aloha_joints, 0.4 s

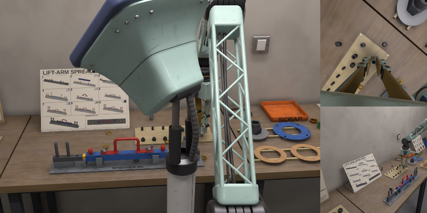R joints 32 37 97 0 46 56, 708 -424 45, 0 0 -100, -100 -3 0, 20. Torso joints 17. Base. Camera -490 549 869, 77 -48 -42, -53 -85 0
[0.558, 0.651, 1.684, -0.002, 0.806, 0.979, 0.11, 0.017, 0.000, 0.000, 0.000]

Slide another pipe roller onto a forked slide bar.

[0.550, 0.556, 1.747, -0.002, 0.839, 0.988, 0.00, 0.017, 0.000, 0.000, 0.000]
